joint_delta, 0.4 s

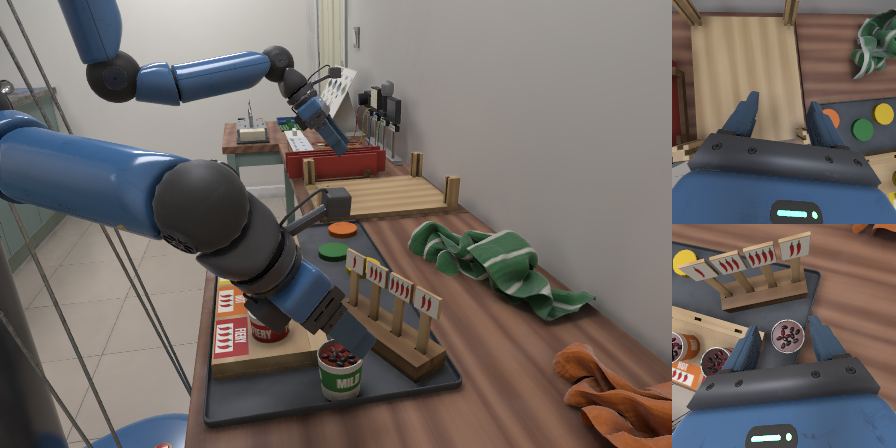R joints 37 -10 97 35 -70 111, 434 -332 94, 56 25 -79, 41 -91 0, 68. L joints 12 1 97 18 -65 150, 568 255 161, 60 -16 -79, -26 -97 0, 67. Torso joints 845. Base. Camera 345 -754 400, 19 90 -39, 98 -21 -1

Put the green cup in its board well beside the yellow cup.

R502504476505515485500 L499499501499501501500 B500500500
